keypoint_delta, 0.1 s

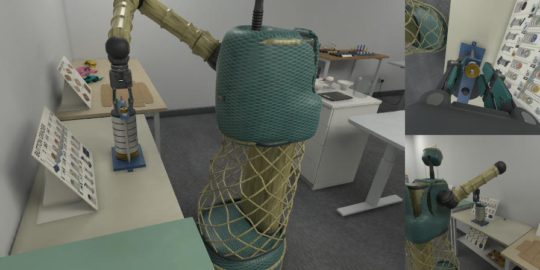R -303 411 1050, 0 100 0, -96 0 -28, 38. Base. Camera 698, 2 45 89, 100 -4 0

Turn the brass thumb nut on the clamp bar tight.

R499501500488499524515500477 B500500500
